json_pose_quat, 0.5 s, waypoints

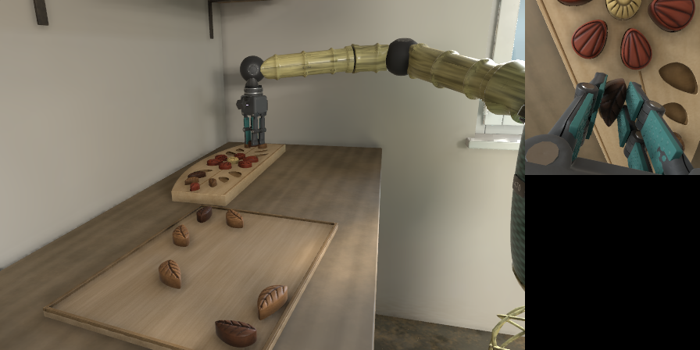R 843 -526 89, 0 1 -100, 80 -59 -1, 25. Base. Camera 466 766 362, 25 -92 -29, -97 -26 -2
{"arm": {"position": [0.843, -0.526, 0.089], "rotation": [0.006, -0.893, -0.451, -0.003], "gripper": 0.025}, "base": [0.000, 0.000, 0.000]}

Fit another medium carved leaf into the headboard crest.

{"arm": {"position": [0.841, -0.598, 0.074], "rotation": [0.002, -0.902, -0.432, -0.004], "gripper": 0.015}}
